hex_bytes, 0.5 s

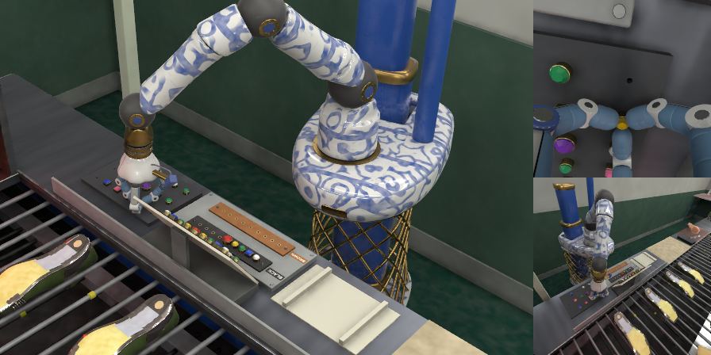R -263 1065 1405, -6 100 6, -90 -3 -44, 10, tips 0 -12 132, 11 6 133, -12 7 133. Base. Camera 1068, 1 57 82, 100 -2 0

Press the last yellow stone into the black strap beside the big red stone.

7EB80378C800800800FFF8008027EE7E57F27E38257F07D8800800800
